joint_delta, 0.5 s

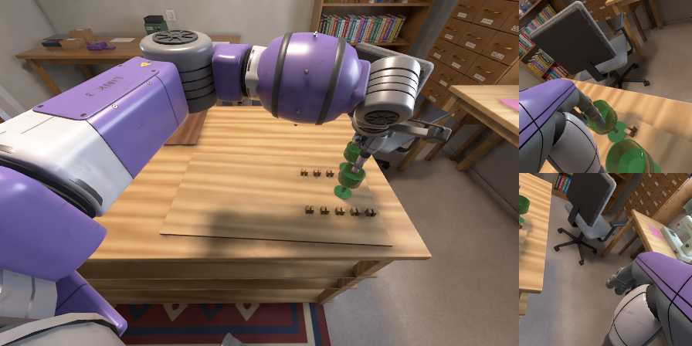R joints 90 112 -33 137 -81 71 -145, 345 -340 290, 0 0 -100, 100 0 0, 96, tips 15 -12 123, 21 106 124, 4 106 125, -13 107 122. L joints 120 23 -93 98 55 -77 76, 575 -6 143, 0 0 -100, -100 8 0, 44, tips 15 -6 124, 15 -87 125, 7 -43 74, -10 -40 66. Torso joints 400. Base. Head 30 48. Camera 165 40 458, 58 34 -74, 50 -87 0

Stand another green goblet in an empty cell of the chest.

L458500483499452521519501t500500500i500500500m500499499r500500500 B500500500
